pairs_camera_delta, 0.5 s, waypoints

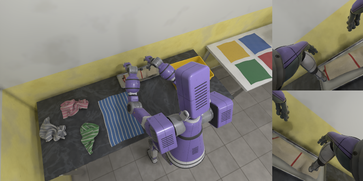R 104 -245 1400, -6 34 94, -38 -88 29, 92, tips 15 -7 124, 21 100 125, 4 100 125, -12 101 122. L -66 -185 1365, -6 35 94, 38 88 -30, 92, tips 15 7 125, 21 -100 125, 4 -100 125, -13 -101 121. Base. Camera 1308, 0 -49 -87

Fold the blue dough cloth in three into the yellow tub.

R: position x=-1 y=+0 z=-1 rotation rx=+0.1 ry=+0.0 rz=+0.0 grip=+1 thumb thumb_x=+0 thumb_y=-1 thumb_z=+0 index index_x=+0 index_y=+0 index_z=+1 middle middle_x=+0 middle_y=+0 middle_z=+0 ring ring_x=+0 ring_y=+0 ring_z=+0 | L: position x=+0 y=+0 z=-1 rotation rx=+0.1 ry=+0.1 rz=+0.0 grip=+1 thumb thumb_x=+0 thumb_y=+1 thumb_z=+0 index index_x=+0 index_y=+0 index_z=+0 middle middle_x=+0 middle_y=+0 middle_z=+0 ring ring_x=+0 ring_y=+0 ring_z=+0 | base forward=-8 left=+44 turn_left=+0.0
